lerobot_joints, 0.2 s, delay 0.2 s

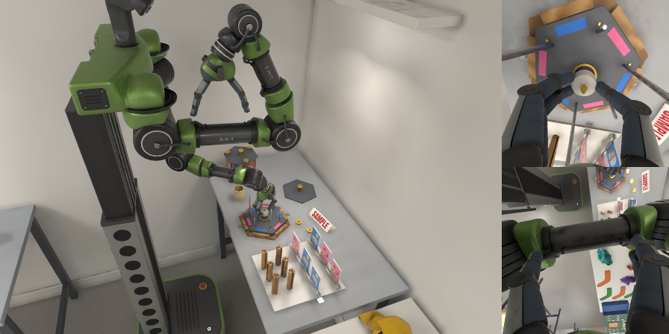R joints -2 76 130 -2 114 1, 268 -210 1612, 0 0 -100, 100 0 0, 126, tips 0 -75 146, 12 74 147, -12 74 147. L joints -31 3 86 -31 -63 -127, 494 34 926, -1 1 -100, 97 25 0, 29, tips 0 23 145, 12 -23 146, -12 -23 146. Torso joints 822. Base. Camera 151 -1021 2020, 20 77 -60, 97 -24 1
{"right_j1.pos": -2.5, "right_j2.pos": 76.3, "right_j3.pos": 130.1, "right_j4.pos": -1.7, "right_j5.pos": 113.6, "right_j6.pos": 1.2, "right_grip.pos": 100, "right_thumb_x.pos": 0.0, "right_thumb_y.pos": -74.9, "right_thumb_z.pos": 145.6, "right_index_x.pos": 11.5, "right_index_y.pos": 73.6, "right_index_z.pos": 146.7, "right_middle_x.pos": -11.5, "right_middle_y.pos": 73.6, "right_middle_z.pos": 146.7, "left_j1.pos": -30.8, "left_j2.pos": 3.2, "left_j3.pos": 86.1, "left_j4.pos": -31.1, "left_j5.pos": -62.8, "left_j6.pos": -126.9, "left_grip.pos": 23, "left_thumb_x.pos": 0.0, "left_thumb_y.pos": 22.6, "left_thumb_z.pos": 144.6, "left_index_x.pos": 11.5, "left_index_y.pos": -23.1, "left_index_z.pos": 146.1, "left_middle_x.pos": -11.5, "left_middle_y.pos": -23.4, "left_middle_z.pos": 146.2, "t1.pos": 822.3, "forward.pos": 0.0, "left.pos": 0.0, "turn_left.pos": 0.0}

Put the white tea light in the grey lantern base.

{"right_j1.pos": -2.5, "right_j2.pos": 76.3, "right_j3.pos": 130.1, "right_j4.pos": -1.7, "right_j5.pos": 113.6, "right_j6.pos": 1.2, "right_grip.pos": 100, "right_thumb_x.pos": 0.0, "right_thumb_y.pos": -74.8, "right_thumb_z.pos": 145.6, "right_index_x.pos": 11.5, "right_index_y.pos": 73.6, "right_index_z.pos": 146.8, "right_middle_x.pos": -11.5, "right_middle_y.pos": 73.6, "right_middle_z.pos": 146.8, "left_j1.pos": -30.8, "left_j2.pos": 3.5, "left_j3.pos": 82.7, "left_j4.pos": -32.1, "left_j5.pos": -60.0, "left_j6.pos": -125.0, "left_grip.pos": 11, "left_thumb_x.pos": 0.0, "left_thumb_y.pos": 14.8, "left_thumb_z.pos": 142.3, "left_index_x.pos": 11.5, "left_index_y.pos": -16.4, "left_index_z.pos": 144.3, "left_middle_x.pos": -11.5, "left_middle_y.pos": -15.7, "left_middle_z.pos": 144.4, "t1.pos": 822.3, "forward.pos": 0.0, "left.pos": 0.0, "turn_left.pos": 0.0}
